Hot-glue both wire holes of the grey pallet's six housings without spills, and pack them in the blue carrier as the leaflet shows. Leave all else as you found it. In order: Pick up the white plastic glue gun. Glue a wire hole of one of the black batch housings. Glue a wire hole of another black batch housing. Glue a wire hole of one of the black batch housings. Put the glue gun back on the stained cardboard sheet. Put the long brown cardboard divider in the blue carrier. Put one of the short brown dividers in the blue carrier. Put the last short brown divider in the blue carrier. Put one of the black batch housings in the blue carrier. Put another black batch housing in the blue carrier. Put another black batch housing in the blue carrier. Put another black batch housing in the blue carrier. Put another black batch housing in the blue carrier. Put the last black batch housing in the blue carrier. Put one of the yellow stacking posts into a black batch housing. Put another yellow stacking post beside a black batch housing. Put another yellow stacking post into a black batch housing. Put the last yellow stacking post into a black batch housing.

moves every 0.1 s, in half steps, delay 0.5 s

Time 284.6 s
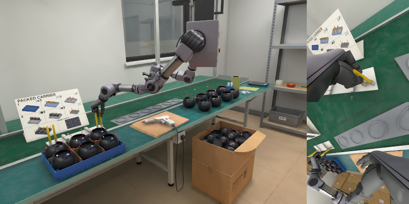C517 R481590659474482405494598483088t515495624i525598625m505598626r485598622l462595607e572580677 L401626589498600500588501453006t515464625i522440626m505445626r489460565l473463560e500568557

L515438447500494498500t502490497i499509497m500502499r500500497
L523452427500492498500i499510497m500501500r500500497l500500498
L525462417500490498500l500500498
L523460413500490500500r500500497l500500498
L523462413500490500500
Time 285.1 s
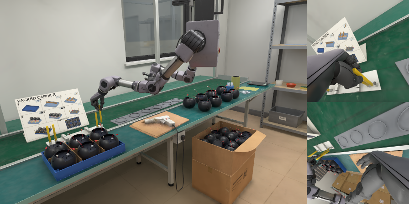C517 R481590659475482405494598483088t515495624i525598625m505598626r485598622l462595607e572580677 L402611588499600500588501453001t514461624i522440626m505449623r489460564l473463558e501569557

L525464413498490498500t503490497r500499497l500499498
L525462413498490498500
L523464419500490498500
L515478449m500499500r500499499l500499498
hold
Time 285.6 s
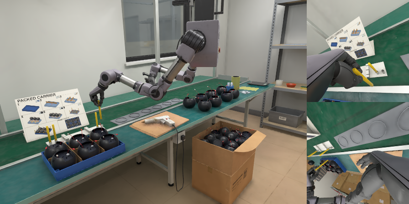C517 R481590659475482405494598483088t515495624i525598625m505598626r485598622l462595607e572580677 L408599567499600500592501461001t514461624i522441626m505449624r489460559l473463555e505576546

hold
hold
L500528498502500502500r500499499l500499499
L500554496506500504500
L504566496508500504500
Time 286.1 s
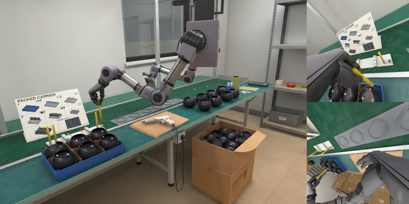C517 R481590659475482405494598483088t515495624i525598625m505598626r485598622l462595607e572580677 L413591549500600500595500468001t514461624i522440626m505449624r488458556l473461552e507580530

L502564496508500504500
L500564496508500504500
L502558498508500504500
L502536498i499511496m500499501
hold
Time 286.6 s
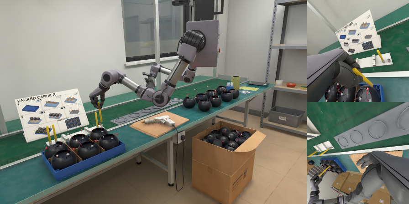C517 R481590659474482405494598483088t515495624i525598625m505598626r485598622l462595607e572580677 L413599549498600503595503468001t514461624i522440626m505448623r488457555l472460550e509581528

hold
hold
L500504498500500502500
L498508498
L498508498
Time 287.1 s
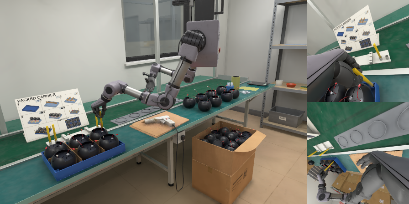C517 R481590659474482405494598483088t515495624i525598625m505598626r485598622l462595607e572580677 L414612548495600508594507468002t514461624i522440626m505448624r488457555l472460550e516585524

L500506500
L500512500
L500516500
L500510500
hold
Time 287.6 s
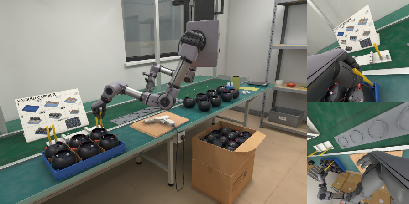C517 R481590659474482405494598483088t515495624i525598625m505598626r485598622l462595607e572580677 L413613548494599508594508468002t514461624i522441626m505448624r488457555l472460550e517585524

hold
L500530500
L500556500
L502550500
L502528500
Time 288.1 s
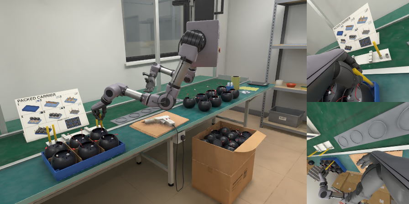C517 R481590659474482405494598483088t515495624i525598625m505598626r485598622l462595607e572580677 L413616548494599508594508468002t514461624i522441626m505448624r488457555l472460550e517585524

L500514500500498502500
hold
Lt503490497i499510497m500503499
hold
Lt503492498i499507498m500502499
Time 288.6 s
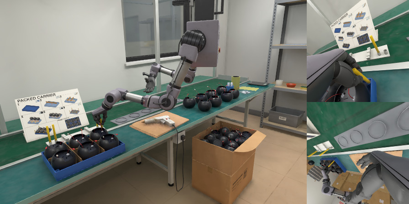C517 R481590659474482405494598483088t515495624i525598625m505598626r485598622l462595607e572580677 L413625548494599508594508468002t514461624i522441626m505447624r488457555l472460550e518586525

Lt501497499i500503499m500499500
Lt499500500i500500499m500497501
Li500499500
Lt500501500m500497501
Li500499500m500498500
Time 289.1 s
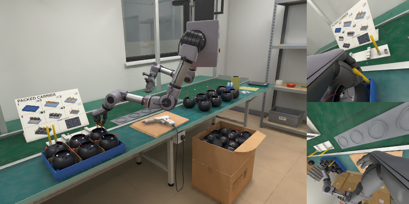C517 R481590659474482405494598483088t515495624i525598625m505598626r485598622l462595607e572580677 L413625548493599508595509469001t515461624i521441626m505449624r488457555l472460550e519586525

Lt501503500i500497500m500496500
Lt501507499i501494499m500492500r500501503l500501503
Lt500510500i501492500m500489501r500501505l500501504
Lt500508500i500495500m500490501r500501505l500501505
Li500499500r500501506l500501505
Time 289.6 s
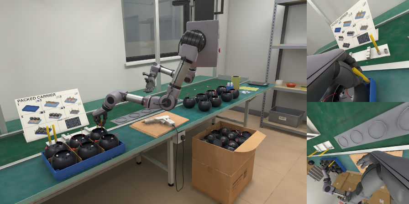C517 R481590659474482405494598483088t515495624i525598625m505598626r485598622l462595607e572580677 L413626548494599508595509469005t514463625i522439626m505447625r488457555l472460550e519586525

Lr500501505l500501504
Lr500501504l500501503
hold
hold
L500454500r500500501
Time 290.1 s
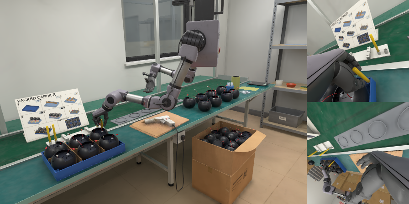C517 R481590659474482405494598483088t515495624i525598625m505598626r485598622l462595607e572580677 L413626548494599508595509469024t515472624i522431626m505435625r488458560l473461554e519586525

L498410502
L489410515498504500500
L482432535496506498500
L468466564496508496500
L455498585494510496500
L450510599492514496500
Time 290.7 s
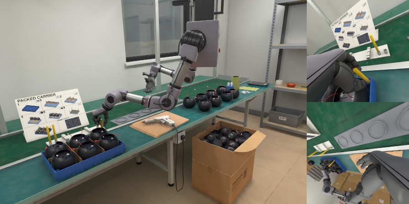C517 R481590659474482405494598483088t515495624i525598625m505598626r485598622l462595607e572580677 L414622548494599508595509469027t515474624i522432626m505432625r489460566l473462559e519586525

L450512599492514496500
L450512597492512498500
L454510589494510498500
L472508556496508500500
L491502517
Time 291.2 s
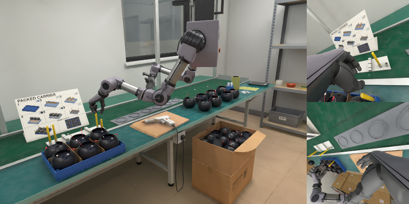C517 R481590659474482405494598483088t515495624i525598625m505598626r485598622l462595607e572580677 L407608561496600506593506463027t515474624i522432626m505432625r489460566l473462559e508580537

hold
hold
L498534500502498500500
L498564498
L502564496
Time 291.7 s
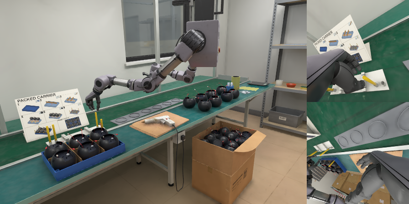C517 R481590660474482405494598483088t515495624i525598625m505598626r485598622l462595607e572580677 L395611584500600500588500453027t515474624i522432626m505432625r489460566l473462559e494564555

L500546498t500499500i500502500m500502500
L500532500t500495500i499506500m500505500
L500522500m500505500
L500512500t500496500i499506500m500506500
Lt500496500i499506500m500506500
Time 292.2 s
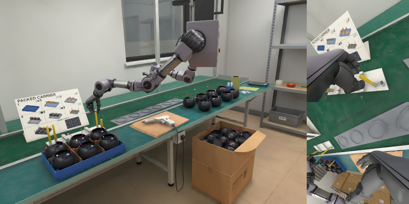C517 R481590659474482405494598483088t515495624i525598625m505598626r485598622l462595607e572580677 L395618584500600500588500453027t515474624i522432626m505432625r489460566l473462559e494564554

Lt500496500i499506500m500506500
Lt500496500i499507500m500506500
Lt500496500i499507499m500506499
Lt500501500i500502499m500506500
Lt501495498i500504498m500501499r500500499
